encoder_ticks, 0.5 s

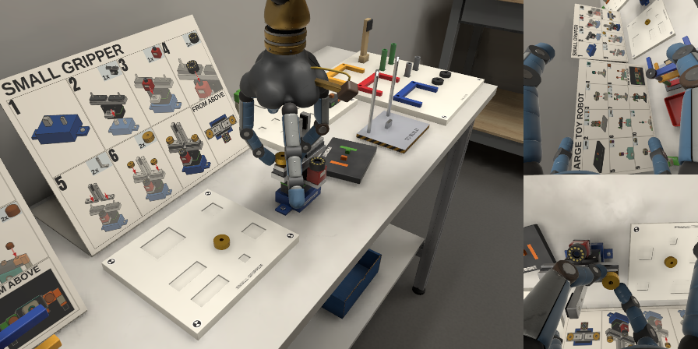R joints 34 78 -88 97 79 -93 15, 698 -103 976, 0 1 -100, 68 73 0, 23, tips 0 -22 179, 145 0 159, 0 21 180, -142 0 161. L joints 80 55 -49 98 102 -89 33, 659 499 1186, 51 -70 -50, -86 -48 -19, 195, tips 0 110 179, 110 0 179, 0 -110 179, -110 0 179. Torso joints 355. Camera 296 391 1387, 55 -60 -58, -75 -67 -1
2438,2939,1049,3153,2944,989,2220,23,0,-22,179,145,0,159,0,21,180,-142,0,161,2960,2676,1485,3167,3210,1031,2420,195,0,110,179,110,0,179,0,-110,179,-110,0,179,355

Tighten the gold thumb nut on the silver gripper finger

2436,2923,1066,3152,2929,971,2531,6,0,-16,177,140,0,163,0,14,176,-140,0,163,2960,2677,1485,3168,3211,1031,2420,195,0,110,179,110,0,179,0,-110,179,-110,0,179,354
